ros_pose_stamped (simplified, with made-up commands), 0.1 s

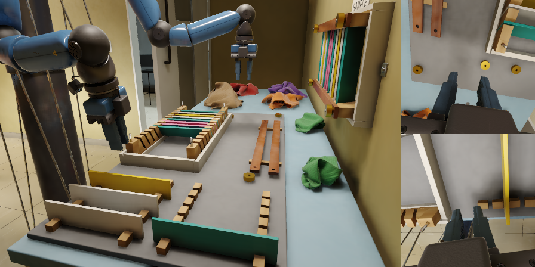R 310 -221 112, 1 21 -98, 0 -98 -21, 18. L 527 339 194, 0 0 -100, -100 0 0, 32. Base. Camera 667 -728 328, -28 90 -32, 96 28 -3
right_pose: {position: {x: 0.3100, y: -0.2210, z: 0.1119}, orientation: {x: -0.994, y: -0.002, z: -0.004, w: 0.107}}
right_gripper: {position: 0.0177}
left_pose: {position: {x: 0.5269, y: 0.3386, z: 0.1937}, orientation: {x: 0.707, y: -0.707, z: 0.000, w: 0.000}}
left_gripper: {position: 0.0317}
base: {forward: 0.0000, left: 0.0000, turn_left: 0.000}

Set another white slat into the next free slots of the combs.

right_pose: {position: {x: 0.3090, y: -0.2751, z: 0.1029}, orientation: {x: -0.998, y: -0.002, z: -0.001, w: 0.055}}
left_pose: {position: {x: 0.5269, y: 0.3384, z: 0.1933}, orientation: {x: 0.707, y: -0.707, z: -0.001, w: 0.000}}
base: {forward: 0.0002, left: 0.0000, turn_left: 0.000}
